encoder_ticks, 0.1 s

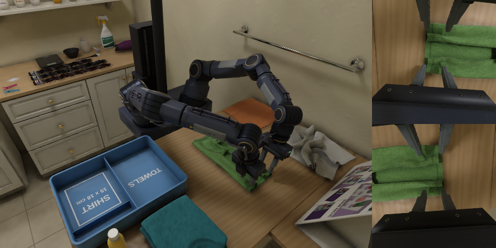R joints 3 67 40 48 -45 78 -62, 643 -64 47, 0 21 -98, 100 0 0, 34. L joints -2 68 34 45 -40 78 -63, 644 37 47, -1 -21 -98, -100 1 1, 37. Torso joints 449. Base. Camera 964 -587 733, -63 48 -61, 60 80 0
2085,2808,2499,2595,1539,2937,1344,34,2029,2820,2434,2557,1597,2935,1332,37,449,0,0,2048

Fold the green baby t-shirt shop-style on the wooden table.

2088,2810,2498,2599,1538,2932,1345,34,2031,2822,2433,2562,1596,2929,1333,40,449,0,0,2048
